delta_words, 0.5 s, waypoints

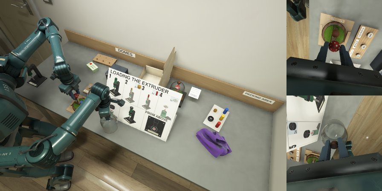R -182 783 452, -2 100 1, 14 1 -99, 20. L -393 815 613, 0 100 0, 45 0 90, 32. Base. Camera 939, 0 80 60, 100 0 0

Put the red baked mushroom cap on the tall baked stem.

R near 1 tipaway 0 close 20 L down 13 tipaway 0 close 31 B500500500
